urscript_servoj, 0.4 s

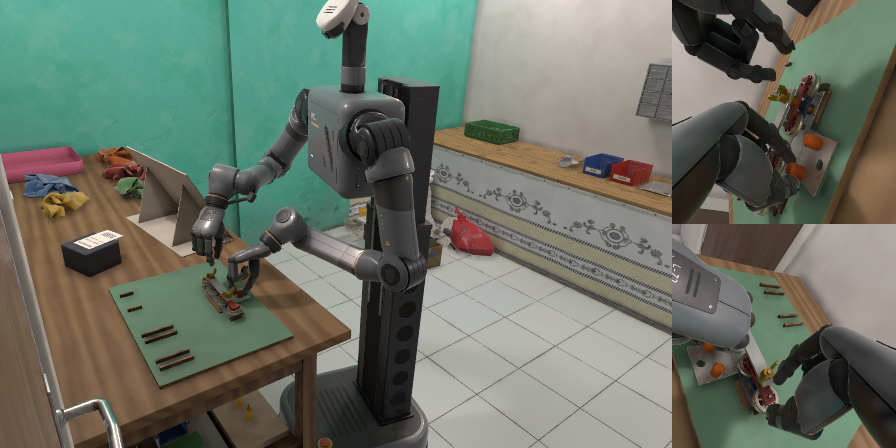R joints 11 44 -47 131 28 -64 16, 425 -49 878, 0 1 -100, 66 75 1, 10, tips 17 28 123, 25 65 125, 6 44 75, -13 40 67. L joints -7 24 -64 115 -48 -78 52, 375 52 823, 26 34 -90, -96 22 -19, 2, tips 16 -33 123, 25 -59 125, 6 -45 63, -14 -43 56. Torso joints 697. Base. Camera 569 1180 1511, -35 -85 -40, -93 37 3
servoj([0.1864, 0.7620, -0.8152, 2.2811, 0.4823, -1.1179, 0.2791]) # right
rq_move(227) # right
set_thumb([0.017, 0.028, 0.123]) # right
set_index([0.025, 0.065, 0.125]) # right
set_middle([0.006, 0.044, 0.075]) # right
set_ring([-0.013, 0.040, 0.067]) # right
servoj([-0.1239, 0.4139, -1.1244, 1.9986, -0.8367, -1.3633, 0.9053]) # left
rq_move(249) # left
set_thumb([0.016, -0.033, 0.123]) # left
set_index([0.025, -0.059, 0.125]) # left
set_middle([0.006, -0.045, 0.063]) # left
set_ring([-0.014, -0.043, 0.056]) # left
set_torso([0.697])
set_base([0.000, 0.000, 0.0000])

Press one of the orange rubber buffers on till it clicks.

set_ring([-0.013, 0.041, 0.066]) # right
servoj([-0.1240, 0.4139, -1.1245, 1.9865, -0.8384, -1.3552, 0.9148]) # left
rq_move(254) # left
set_thumb([0.019, -0.042, 0.121]) # left
set_index([0.024, -0.051, 0.121]) # left
set_ring([-0.013, -0.042, 0.056]) # left
set_base([0.000, 0.000, -0.0001])
